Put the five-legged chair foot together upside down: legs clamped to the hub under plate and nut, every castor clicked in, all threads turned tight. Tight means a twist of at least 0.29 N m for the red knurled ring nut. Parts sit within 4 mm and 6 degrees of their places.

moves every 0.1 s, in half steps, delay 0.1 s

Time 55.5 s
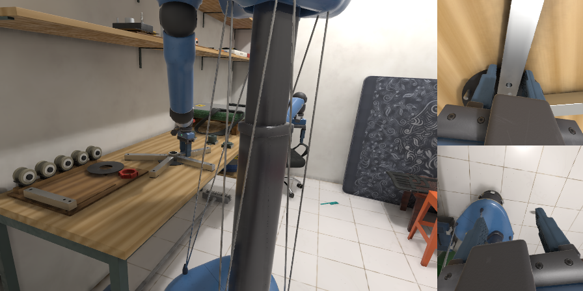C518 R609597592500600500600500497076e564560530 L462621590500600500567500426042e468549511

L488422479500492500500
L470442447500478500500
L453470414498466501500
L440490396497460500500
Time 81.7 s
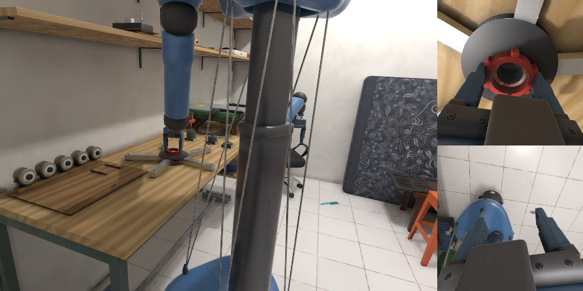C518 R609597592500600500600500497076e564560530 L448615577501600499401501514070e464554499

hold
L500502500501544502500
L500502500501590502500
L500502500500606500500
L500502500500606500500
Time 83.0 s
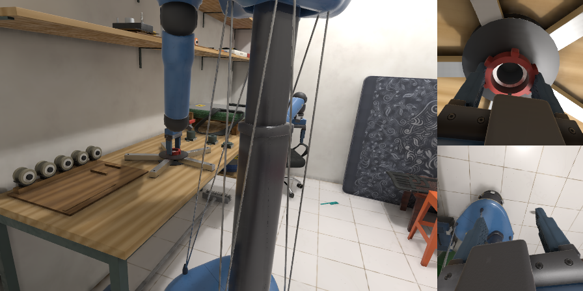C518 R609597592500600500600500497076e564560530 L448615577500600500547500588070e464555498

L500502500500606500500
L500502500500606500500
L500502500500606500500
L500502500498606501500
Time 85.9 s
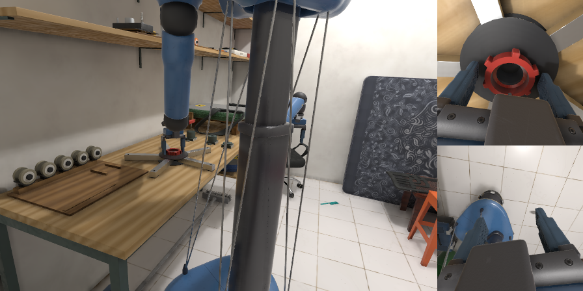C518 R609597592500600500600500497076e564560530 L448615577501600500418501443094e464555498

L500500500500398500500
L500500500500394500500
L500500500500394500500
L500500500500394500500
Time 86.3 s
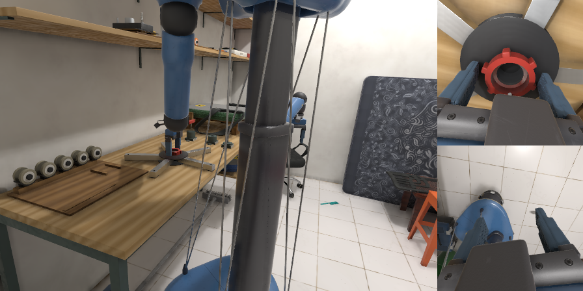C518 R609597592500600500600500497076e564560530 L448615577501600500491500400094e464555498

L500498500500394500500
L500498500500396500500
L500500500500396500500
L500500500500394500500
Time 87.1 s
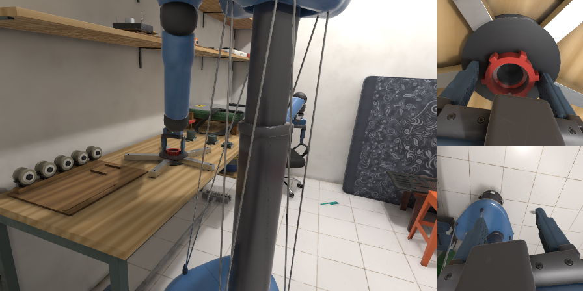C518 R609597592500600500600500497076e564560530 L448615577500600501600500495094e464555498

L500500500500394500500
L500500500500394500500
L500498500500396500500
L500498500500396500500
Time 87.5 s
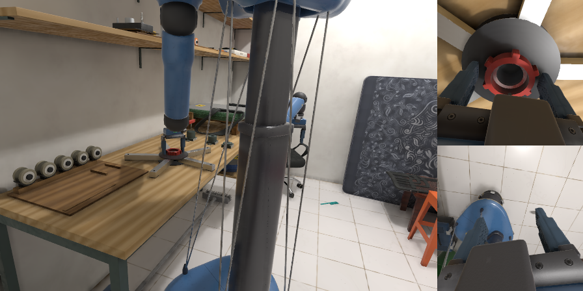C518 R609597592500600500600500497076e564560530 L448615577500600500579500561094e464555498

L500500500500394500500
L500500500500394500500
L500498500501396502500
L500498500501396502500
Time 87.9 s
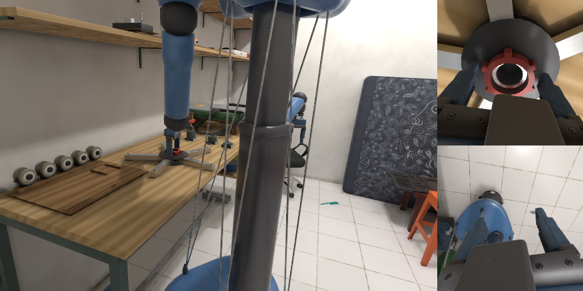C518 R609597592500600500600500497076e564560530 L448615577500600499511501599094e464554499

L502500499500394500500
L500500500502394499500
L500500500502394499500
L499500498500402500500
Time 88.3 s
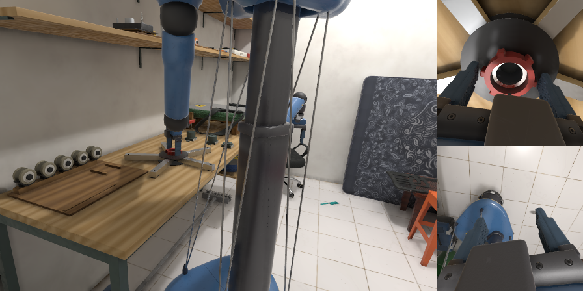C518 R609597592500600500600500497076e564560530 L448615577500600500436500577094e464554499

L499500498500440500500
hold
L502498499500498500500
hold
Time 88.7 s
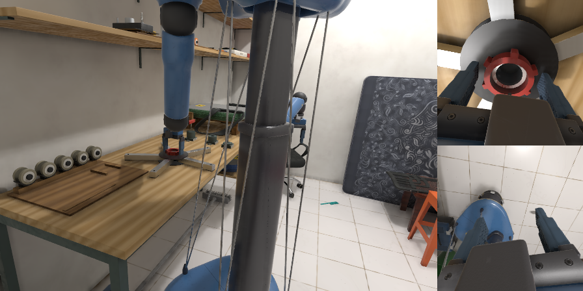C518 R609597592500600500600500497076e564560530 L448615577500600500412501548094e464555499

L500500500500500500460
L500500500500500500460
L500500500500500500460
hold
L500500500500500500460
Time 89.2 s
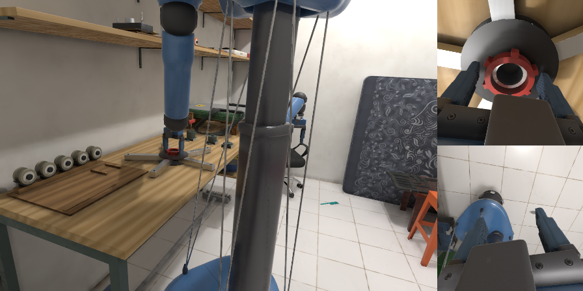C518 R609597592500600500600500497076e564560530 L448615577500600499412501548084e464555499

L500500500500500500460
L500500500500508500490
L500500500500546500490
L500500500500584500490
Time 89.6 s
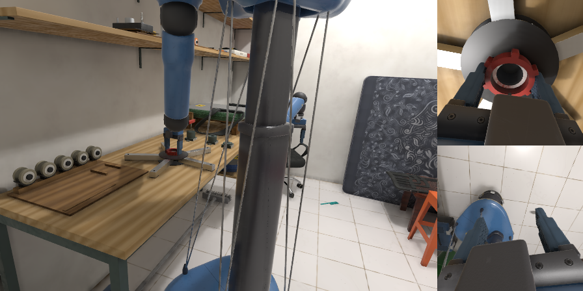C518 R609597592500600500600500497076e564560530 L448615577500600499416501554071e464555499

L500500500500602500500
L500500500500604500500
L500500500500604500500
L500500500500606500500
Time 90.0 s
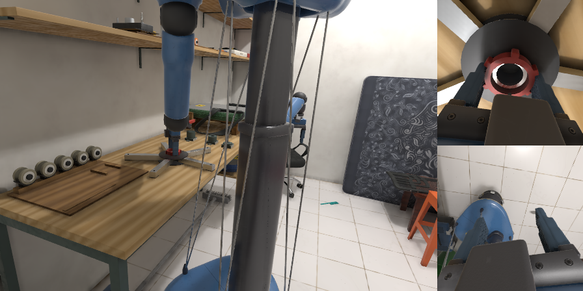C518 R609597592500600500600500497076e564560530 L448615577500600500467500594071e464555499

L500500500500606500500
L500500500500606500500
L500500500500606500500
L500500500500606500500
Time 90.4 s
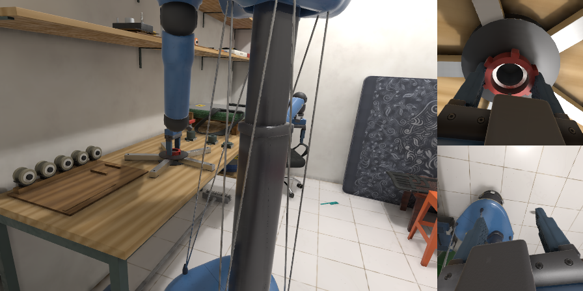C518 R609597592500600500600500497076e564560530 L448615577500600500554500584071e464555498

L500500500500606500500
L500500500500604500500
L500500500500604500500
L500500500500606500500
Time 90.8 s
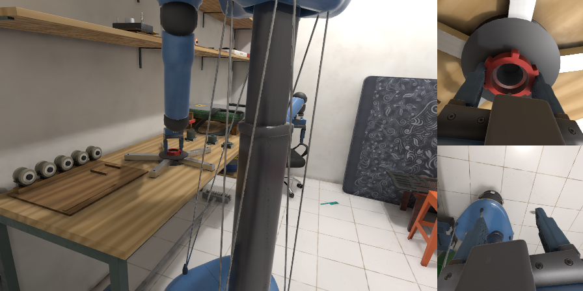C518 R609597592500600500600500497076e564560530 L448615577500600501596500529071e464555498

L500498500500606500500
L500498500500606500500
L500498500500606500500
L500498500500606500500
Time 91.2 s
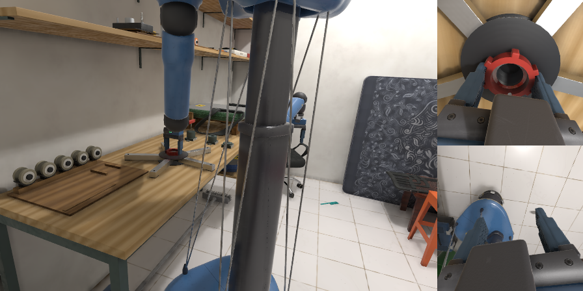C518 R609597592500600500600500497076e564560530 L448616577500600501582500442071e464555498

L500498500498604501500
L500498500498604501500
L500498500500606500500
L500498500500606500500
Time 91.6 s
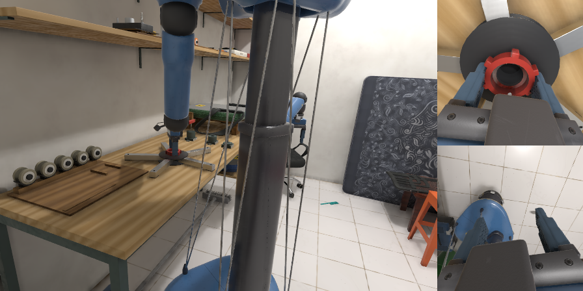C518 R609597592500600500600500497076e564560530 L448616577501600500525500403071e464555498

L498498501500606500500
L498498501500606500500
L498498501500606500500
L498498501500598500500
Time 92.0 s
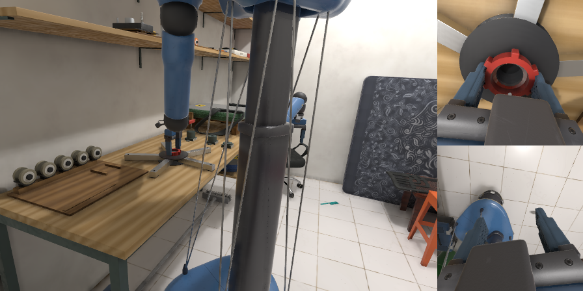C518 R609597592500600500600500497076e564560530 L448616577501600500448501415071e464555498

L498498501500560500500
L498498501500522500500
hold
hold
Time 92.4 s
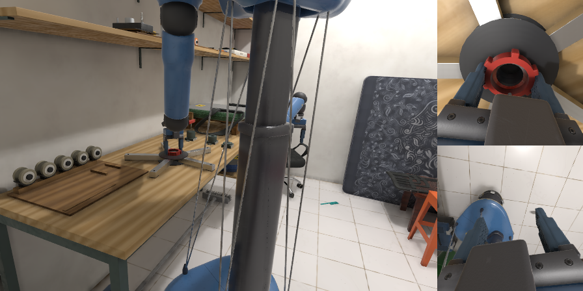C518 R609597592500600500600500497076e564560530 L448616577501600500414501449071e464555498

L498498501500498500523
hold
hold
hold
hold
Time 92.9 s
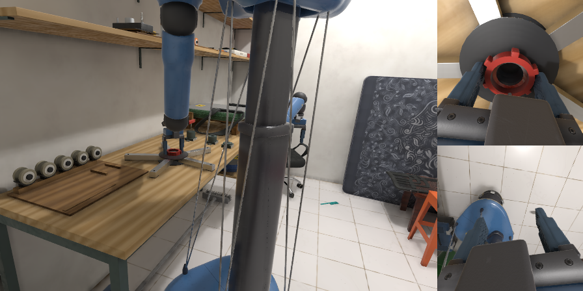C518 R609597592500600500600500497076e564560530 L448615577501600500414501448088e464554499

L502500499
L502500499500492500500
L502500499500456500500
L500500500500416500500
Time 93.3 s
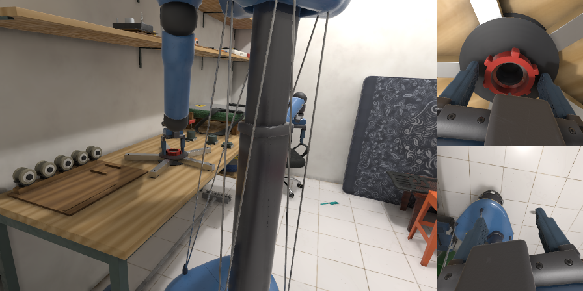C518 R609597592500600500600500497076e564560530 L448616577501600500416501446094e464555499

L500500500500398500500
L500500500500396500500
L500500500500394500500
L500498500500394500500
